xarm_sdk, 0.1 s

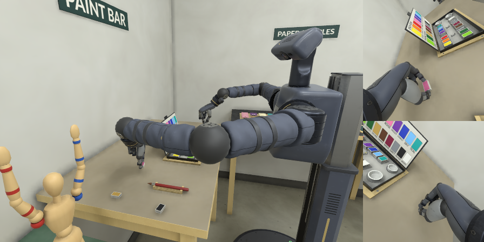R 495 -313 66, 5 2 -100, 97 25 5, 0, tips 14 37 123, 19 48 125, 6 44 68, -10 41 61, -21 40 55. L 627 253 45, 1 -4 -100, -37 93 -5, 15, tips 15 -24 124, 15 -65 125, 7 -44 66, -10 -41 59, -21 -41 53. Camera 226 866 433, 33 -90 -28, -94 -34 -1
right.set_servo_cartesian([495.0, -312.7, 66.0, 177.0, -0.2, 104.5])
right.set_gripper_position(0)
right.move_thumb(14.0, 37.3, 122.9)
right.move_index(18.9, 48.2, 124.7)
right.move_middle(6.1, 43.9, 68.3)
right.move_ring(-9.6, 41.3, 60.9)
right.move_little(-21.4, 40.2, 55.3)
left.set_servo_cartesian([627.5, 252.7, 44.9, -177.3, -0.3, -158.5])
left.set_gripper_position(133)
left.move_thumb(14.8, -24.4, 124.2)
left.move_index(15.2, -65.0, 125.4)
left.move_middle(6.7, -43.9, 65.9)
left.move_ring(-9.9, -40.7, 58.7)
left.move_little(-21.4, -40.8, 52.7)

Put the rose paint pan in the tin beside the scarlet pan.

right.set_servo_cartesian([494.8, -312.7, 66.5, 176.9, -0.1, 104.5])
right.move_thumb(14.9, 39.7, 122.3)
right.move_index(18.8, 50.5, 124.8)
right.move_middle(6.1, 43.9, 68.2)
right.move_ring(-9.7, 41.5, 60.8)
right.move_little(-21.3, 40.2, 55.4)
left.set_servo_cartesian([597.6, 223.5, 49.3, -177.3, -0.2, -147.2])
left.set_gripper_position(2)
left.move_thumb(16.0, -32.0, 122.7)
left.move_index(16.0, -57.8, 123.8)
left.move_middle(6.6, -43.9, 65.0)
left.move_ring(-10.0, -40.7, 58.5)
left.move_little(-20.9, -40.7, 52.8)
